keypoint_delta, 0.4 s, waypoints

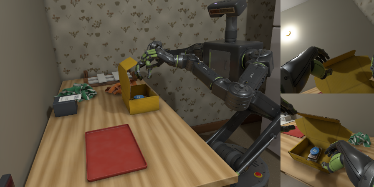R -2 330 1211, 6 84 -54, -96 -10 -27, 27, tips 15 25 124, 21 67 125, 4 66 125, -12 66 121, -27 67 109. L 10 219 1069, -90 43 12, 44 89 13, 33, tips 14 -25 124, 23 -74 124, 4 -70 125, -13 -72 122, -27 -73 109. Base. Camera 456, -3 33 94, 100 8 0

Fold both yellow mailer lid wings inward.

R446450575507483482515487484t500502500i500500500m500500500r500501500l500503500 L508465436548543514529568508t500500500i499504501m500500500r500501500l500500500 B500500500
